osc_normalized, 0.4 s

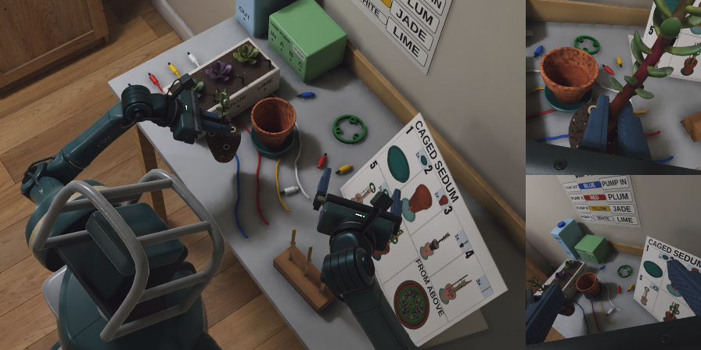R 431 -119 496, 74 54 -40, 55 -83 -11, 110. L 455 278 195, 70 -49 -51, -53 -84 7, 11. Base. Camera -122 -465 1623, 34 36 -87, 76 -65 2

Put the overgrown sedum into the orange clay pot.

[0.000, 0.000, 0.000, 0.000, 0.000, 0.000, -1.00, 0.424, -0.011, 0.276, -0.005, -0.007, 0.405, 1.00, 0.000, 0.000, 0.000]
